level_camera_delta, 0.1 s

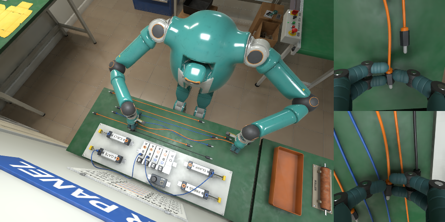R -242 931 322, -6 100 3, -45 0 -89, 5, tips 0 -13 130, 12 8 130, -12 10 131. L 355 932 175, 5 100 -5, 50 1 87, 6, tips 0 13 129, 12 -9 130, -12 -11 131. Base. Camera 955, -5 92 39, 100 5 0

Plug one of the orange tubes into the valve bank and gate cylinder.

R488476494494504497495t500508495i500494497m500493496 L482476494498496506494t500495497i500504498m500506497
